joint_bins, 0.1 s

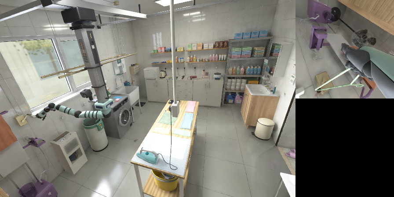R joints -24 90 39 -21 -67 -98, 771 365 1330, 98 -2 -18, -8 82 -57, 0, tips 60 97 79, 22 52 75, 5 53 75, -12 51 76, -29 49 68. Torso joints 186. Base. Camera -1203 1159 2083, 41 -82 -41, -91 -40 -11

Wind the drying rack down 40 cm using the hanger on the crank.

129 128 127 124 126 127 0 128 128 128 128 128 128 128 128 128 128 128 128 128 128 128 128 128 128 128
